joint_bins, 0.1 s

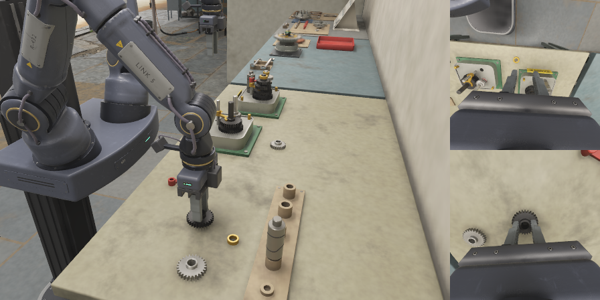R joints -10 36 -16 104 -16 41 9, 458 -231 877, 0 0 -100, 1 100 0, 25. L joints -23 -14 -35 113 -29 76 -6, 286 375 1065, 0 0 -100, 1 100 0, 33. Torso joints 518. Base. Camera 679 -784 1358, -25 84 -49, 96 29 0

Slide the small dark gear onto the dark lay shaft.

119 125 128 129 128 133 135 0 128 128 128 128 128 128 128 76 128 128 128 128
